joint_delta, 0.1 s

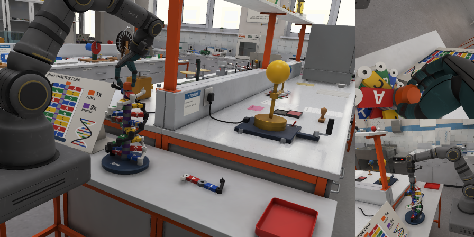R joints 7 23 5 84 23 83 -115, 468 37 301, 7 -17 -98, -29 94 -18, 25, tips 14 21 104, 18 59 105, 3 58 105. Torso joints 572. Base. Camera -341 -646 487, 83 49 -27, 52 -85 7

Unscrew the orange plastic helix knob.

R490575544393398638265486t500499500i500501500m500501500 B500500500
